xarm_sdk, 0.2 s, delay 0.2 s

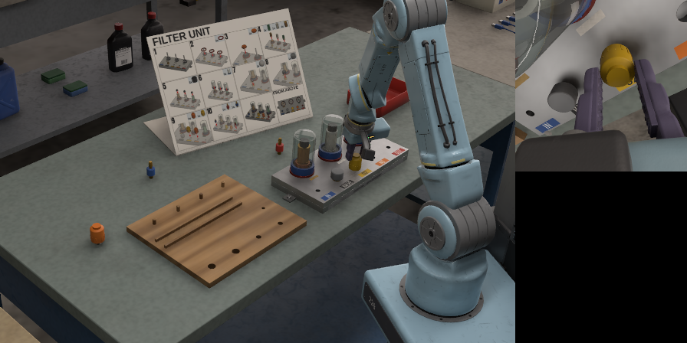R 85 -431 921, 1 -20 -98, -100 -10 1, 27. Base. Camera 802 1040 1918, -26 -80 -55, -96 29 4
arm.set_servo_cartesian([84.7, -430.5, 921.5, 179.5, -11.5, -84.4])
arm.set_gripper_position(317)
base.move(0.0, 0.0, 0.0)

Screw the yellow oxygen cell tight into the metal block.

arm.set_servo_cartesian([82.4, -440.2, 920.5, 180.1, -11.1, -129.7])
arm.set_gripper_position(208)
base.move(-0.1, -0.1, 0.0)
